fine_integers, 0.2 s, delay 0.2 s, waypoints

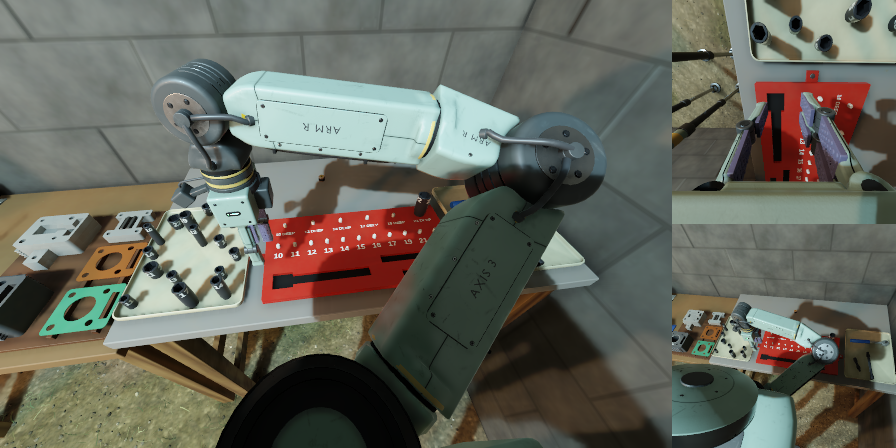R 524 84 116, 0 -1 -100, 100 -2 0, 41. Base. Camera 235 -13 460, 68 -11 -73, -16 -99 0
52450,8401,11636,22416,21924,-96,4132,0,0,0

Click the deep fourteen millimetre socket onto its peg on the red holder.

49722,16516,10462,22408,21942,-30,4130,-25,18,2
